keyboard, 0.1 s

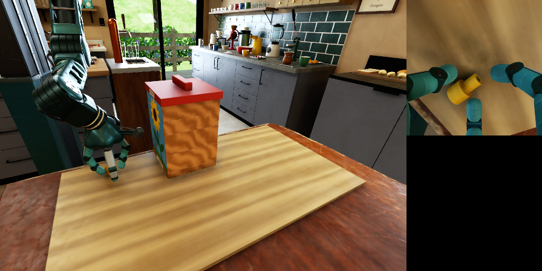R -248 361 444, 1 100 -1, -49 0 -87, 43, tips 0 -30 152, 25 15 152, -26 15 152. Base. Camera 400, 1 48 88, 100 -3 0

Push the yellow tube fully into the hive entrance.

> r5 k1 l1
